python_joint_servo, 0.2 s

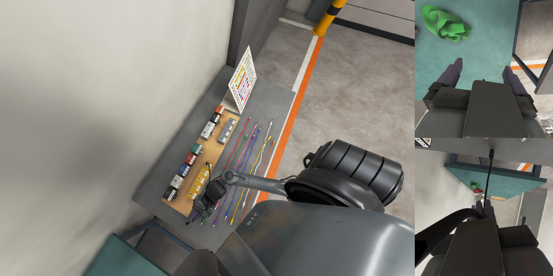R joints -22 12 -29 106 -57 -29 146, 168 94 197, -4 84 -54, -90 -27 -35, 8. L joints -2 3 67 102 13 -104 -79, 166 626 222, 0 0 -100, 0 -100 0, 94. Torso joints 727. Base. Head -45 68. Camera 200 -40 975, 26 -26 -93, -71 -71 0
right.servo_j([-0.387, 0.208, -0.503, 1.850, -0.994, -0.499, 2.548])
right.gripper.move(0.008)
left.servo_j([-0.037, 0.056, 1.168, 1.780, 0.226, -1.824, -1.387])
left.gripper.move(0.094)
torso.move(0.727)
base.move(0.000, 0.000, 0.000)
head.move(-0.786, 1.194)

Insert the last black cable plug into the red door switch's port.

right.servo_j([-0.381, 0.257, -0.453, 1.776, -1.005, -0.435, 2.530])
right.gripper.move(0.000)
left.servo_j([-0.037, 0.055, 1.168, 1.781, 0.226, -1.823, -1.386])
